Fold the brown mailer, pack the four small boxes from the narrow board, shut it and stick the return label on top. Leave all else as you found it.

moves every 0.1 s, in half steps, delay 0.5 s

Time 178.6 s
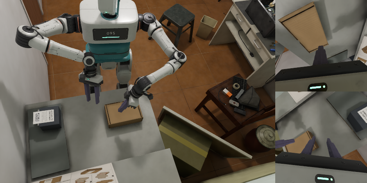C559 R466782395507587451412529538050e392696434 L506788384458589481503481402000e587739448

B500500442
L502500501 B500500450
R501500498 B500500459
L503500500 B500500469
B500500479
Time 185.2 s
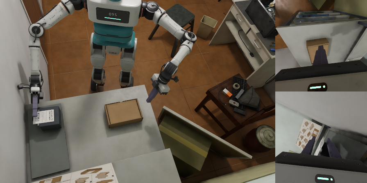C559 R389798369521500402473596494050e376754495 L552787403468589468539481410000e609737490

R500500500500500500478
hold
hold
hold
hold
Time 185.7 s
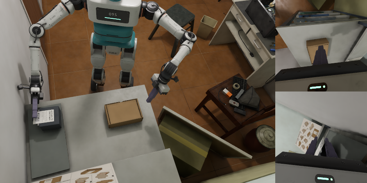C559 R389798368521500402473596494022e376754495 L552787403468589468539481410000e609738490

hold
R504484501498500513500
R510464503496500526500e480470507
R519448504493500530500
R521446505493500530500
R524448505493500527500
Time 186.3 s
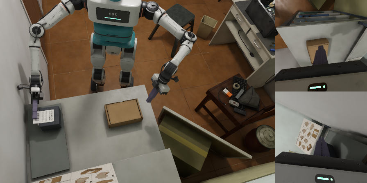C559 R389798368521500402473596494000e376754495 L552787403468589468539481410000e609738490

R525448506493500522500
R528448506497498515500
R530448507
R530452507499500504500
R534454505499498502500
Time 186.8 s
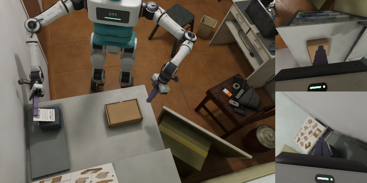C559 R393787369521500402451587490000e371747498 L552787403468589468539481410000e609738490

R556472499505492489500
R578492492514486478500
R591502490520484473500
R596502491522486474500e525488466
R604500494522486477500e529478464
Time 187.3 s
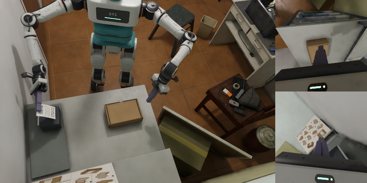C559 R402772371522501402443581488000e366741502 L552787403468589468539481410000e609738490

R610500496524486478500
R610500501523490482500
R611502507521494485500
R610500509517496490500
R608504512516498495500
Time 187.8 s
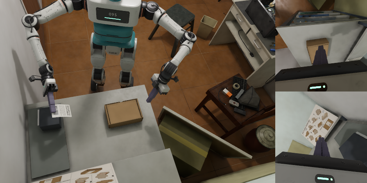C559 R424771369534509406463593495000e370740497 L552787403468589468539481410000e609738490

R606506518511502498500
R602510523507504500500
R599514528502506501500
R598518529496508505500
R597522534491508506500
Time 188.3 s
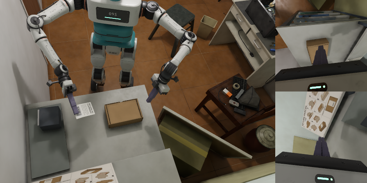C559 R454772369543520412477597511000e382729485 L552787403468589468539481410000e609737490

R593524536484510505500
R590530539478510506500
R585532540474510506500
R574530537472510504500
R561524532475508504500
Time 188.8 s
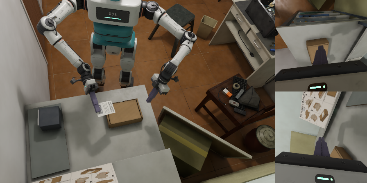C559 R482775376538523410476596514000e402720474 L552787403468589468539481410000e609737490

R533512519486504502500
R510504507
hold
R500502500500500500500
hold
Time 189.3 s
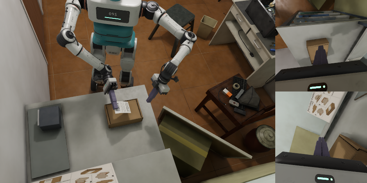C559 R505783386529504404471596495000e427733468 L552787403468589468539481410000e609737490

R500502500
R501514498
R504528498
R506530499
R504526501498498499500 L494502498
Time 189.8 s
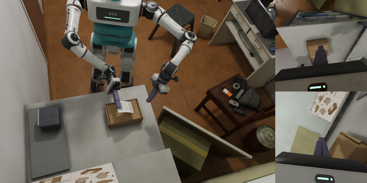C559 R508784387527500404470595492000e432738468 L552787403468589468539481410000e609737490

R503520500 L459506488495502494500
R500520500 L423514476488504486500
R497516498 L405518470486504485500
R496516499501500498500 L408522470486504485500
R496516499502500497500 L422536475488502489500
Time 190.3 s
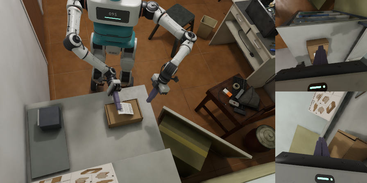C559 R509790387528500404470595492000e434742469 L552787403468589468539481410000e609737490

R494516498501500496500 L438552480492502494500
R494514498501500496500 L459554488495500496500
R494514498502500494500 L478546493498500499500
R496508499 L488534496
R500504500500500500514 L491526499
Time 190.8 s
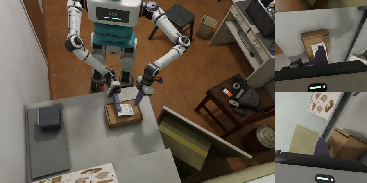C559 R509795387528500404472596491000e435746470 L531792397477588459533468411000e599739480

L497514500
L500512500
R498500499
hold
L500510500
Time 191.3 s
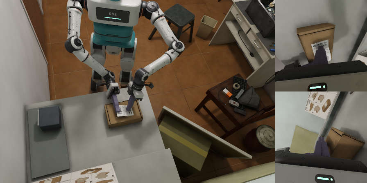C559 R507798387528500404475597492000e435749470 L522804394479588457532465412000e591744476

R500502497
R489498495501500498500
R477496491502500497500
R467494488501502496500
R468494489502500494500
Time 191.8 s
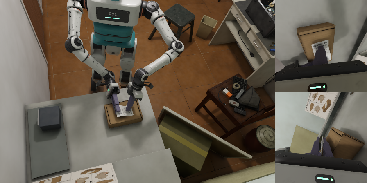C559 R507798387528499404475596492014e435749470 L522804394479588457532464412000e590744476

R471494489504500491500
R475494490503500490500
R485496494500500493500
hold
hold
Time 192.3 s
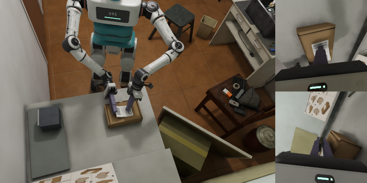C559 R502797385528499404478597493014e431748470 L522804394479588457532464412000e590744476

hold
hold
hold
R500502497
hold
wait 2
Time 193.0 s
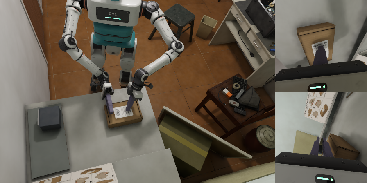C559 R498796384528499404483598494014e427747470 L522804394479588457532464412000e590744476

R514504505516500502486
R526508512530500502500
R531506515535502503500
R531508518535502503500e515448493
R540510520532500504500e524458495
R545516520526500504500
R540526517516500502500
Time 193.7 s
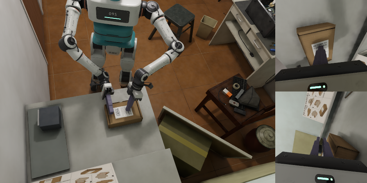C559 R499796384528504404483599499014e426745470 L522804394479588457532464412000e590744476

R524532508
R510532503
R501526498
R485520494
R467516488
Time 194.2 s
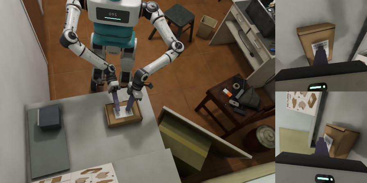C559 R509799389526533409481594528000e431735468 L522804394479588457532464412000e590745476

R450516483
R438516480
R441516479
R443518480
R456522485
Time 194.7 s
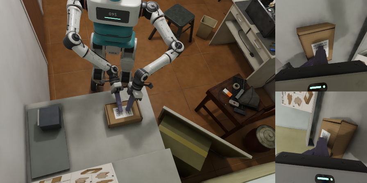C559 R512804390527533410481594529000e434739468 L522804394479587456532464412000e590745476

R473526490
R480528493
hold
hold
R491524496 L491498491502504497500
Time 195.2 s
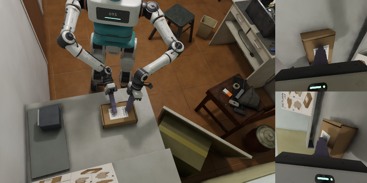C559 R502803387529533410482594529000e425738468 L521804394478587456532464412000e590745476

R498520499 L478488486502508497500
R502520501 L469490485501508498500
R502516501 L475502490
R500502500 L486512495
R494486498 L495518496
